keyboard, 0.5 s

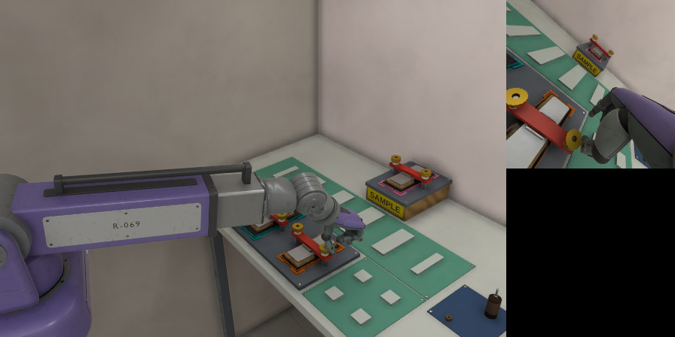R 157 701 831, 0 100 0, 83 0 55, 18, tips 12 24 120, 15 78 123, 6 36 87, -9 31 78, -18 32 70. Base. Camera 766, -3 50 87, 100 7 0

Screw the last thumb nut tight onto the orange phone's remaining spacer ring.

> a23 w18 z9 thumb 5 -5 1
